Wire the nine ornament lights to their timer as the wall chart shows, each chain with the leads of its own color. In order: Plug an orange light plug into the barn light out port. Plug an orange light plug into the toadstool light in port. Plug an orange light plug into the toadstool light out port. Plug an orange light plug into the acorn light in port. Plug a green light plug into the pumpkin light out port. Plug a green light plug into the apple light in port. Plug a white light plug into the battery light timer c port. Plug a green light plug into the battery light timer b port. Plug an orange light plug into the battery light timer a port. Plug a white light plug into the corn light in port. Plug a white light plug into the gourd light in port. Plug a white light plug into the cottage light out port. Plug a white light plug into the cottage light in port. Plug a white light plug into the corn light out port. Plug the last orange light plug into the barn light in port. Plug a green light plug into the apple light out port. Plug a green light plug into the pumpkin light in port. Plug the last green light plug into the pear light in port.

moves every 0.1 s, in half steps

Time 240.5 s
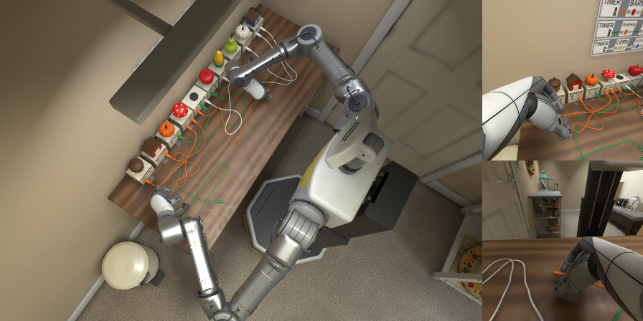C574 R552871442545584531556500417000t518540621i519561622m507549567r488546560e588792458 L452828309529584546584500446005t517464622i518434624m507453580r489456572e505804197

R498476492500540500500t501511495i502490495
R496478491500540500500t501514494i502488494
R494478491498540500500t501512495i502490495
R492478490498540502500t501514494i502488494
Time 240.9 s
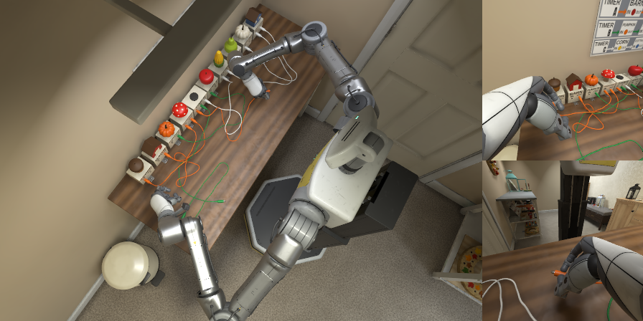C574 R551867439551584516530500405000t518540621i519561622m507549567r488546560e592790460 L452828309529584546584500446005t517464622i518434624m507453580r489456572e505804197

R492478490500540500500t502516493i503486492
R491480488500540500500t502518492i503484491
R490484490498540500500t502520491i503482490e522488507
R488484490498540502500t502519491e520486508
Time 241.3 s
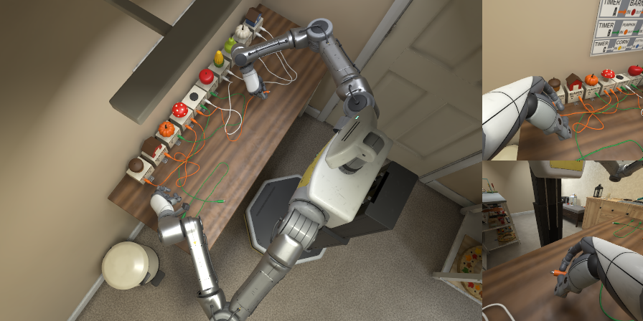C574 R548863436554584501502500400000t518540621i522561622m507549567r488546560e597787462 L452828309529584546584500446005t517464622i518434624m507453580r489456572e505804197

R487484488500540502500t503521490i501480489
R489484486500540502500t503522490
R487486488498540500500t503522490
R485486489498540502500t503522490
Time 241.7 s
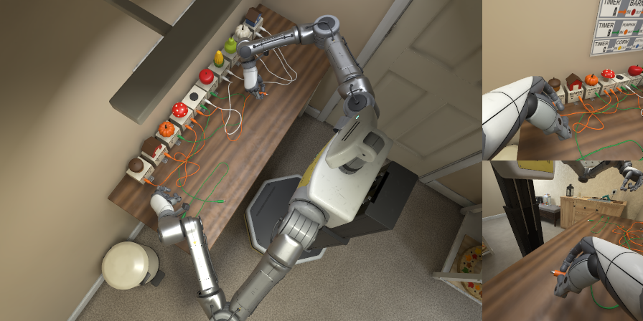C574 R546860434552585488477501403000t518540622i520561622m507549567r488546560e602785463 L452828309529584546584500446005t517464622i518434624m507453580r489456572e505804197

R485486489500540502500t503522489
R485486489500540502500t503522489
R485488489498540500500t503522489
R485490487498540502500t503522489e530486506
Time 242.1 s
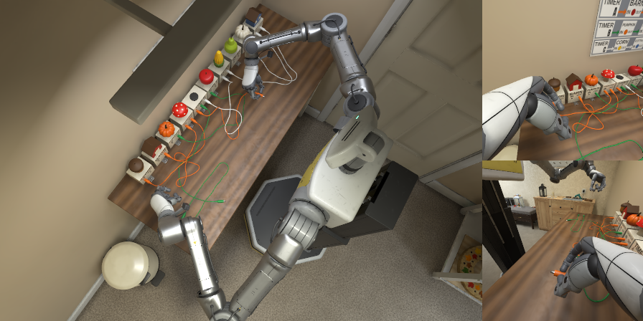C574 R541857430545584472447500415000t518540622i520561623m507549567r488546560e609783465 L452828309529584546584500446005t517464622i518434624m507453580r489456572e505804197

R485490487500540502500t503522489
R485488487500540502500t503522489
R485490489500540502500t503522489
R485490489500540502500t503522489
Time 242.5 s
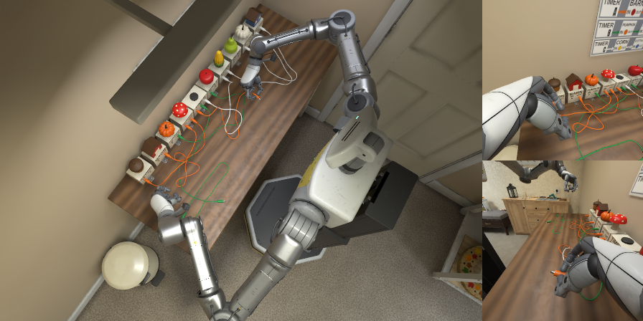C574 R537855427535585460425500434000t518540622i520561623m507549567r488546560e617780466 L452828309529584546584500446005t517464622i518434624m507453580r489456572e505804197

R485490487500538502500t503522489
R483492487500538502500t503522489
R483494487500540502500t503522489
R485494487500540502500t503522489e521476502
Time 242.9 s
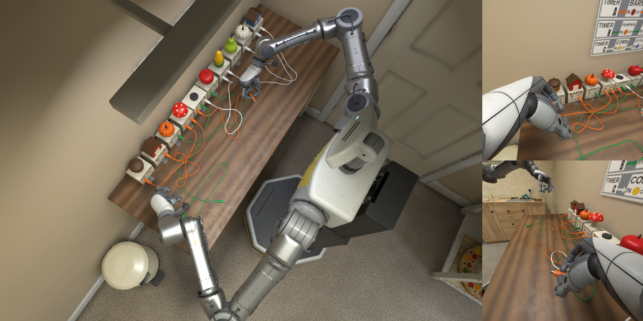C574 R532854425522585452409500458000t518540622i520561623m507549567r488546560e623777466 L452828309529584546584500446005t517464622i518434624m507453580r489456572e505804197

R485492489500540502500t503522489
R483492487500540502500t503522489
R483494487502540502500t503522489
R483496489502540502500t503522489
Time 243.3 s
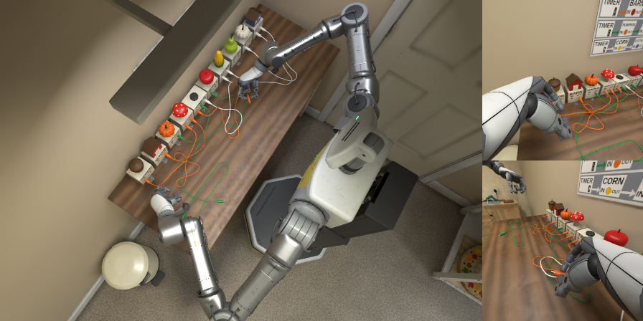C574 R528852422508585448401501486000t518540622i520561623m507549567r488546560e626770467 L452828309529584546584500446005t517464622i518434624m507453580r489456572e505805197

R483494487500538502500t503522489e512500499 Le497502505
R484494483500536502500t503522489e528542496
R484494483500536502500t503522489e539576491
R482496485500540502500t503521490
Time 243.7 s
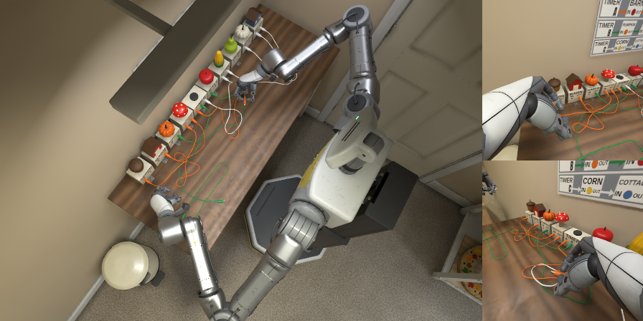C574 R523851420495586449401501512000t518541621i520561623m507549567r488546560e630776466 L452828309529584546584500446005t517464622i518434624m507453580r489456572e505805198

R481498488500542502500t503521490
R479498490500542502500t503521490
R479496488500540502500
R479498488502540502500
